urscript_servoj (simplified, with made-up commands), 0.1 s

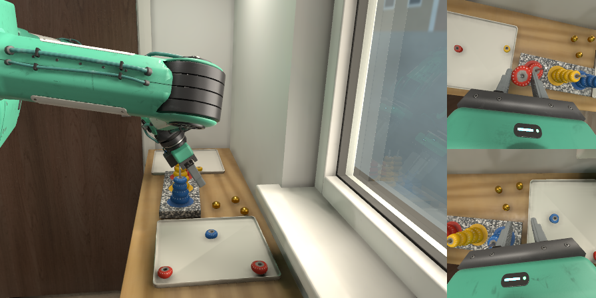R joints 83 19 -108 108 -134 75 100, 570 -10 128, 49 0 -87, 0 -100 -1, 41. L joints 74 68 -94 119 52 -55 -130, 570 320 157, 49 -11 -87, -22 -98 0, 42. Torso joints 695. Base. Camera 304 -922 516, 33 89 -30, 94 -34 2
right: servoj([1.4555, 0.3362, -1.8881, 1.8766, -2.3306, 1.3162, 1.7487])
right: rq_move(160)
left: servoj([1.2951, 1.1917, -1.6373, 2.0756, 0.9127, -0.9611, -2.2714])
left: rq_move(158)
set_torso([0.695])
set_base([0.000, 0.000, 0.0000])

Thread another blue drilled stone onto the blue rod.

right: servoj([1.4212, 0.4317, -1.9144, 1.9025, -2.3895, 1.2825, 1.7513])
left: servoj([1.3036, 1.1652, -1.6266, 2.1118, 0.9081, -1.0023, -2.2437])
left: rq_move(180)
set_base([0.000, 0.000, 0.0001])
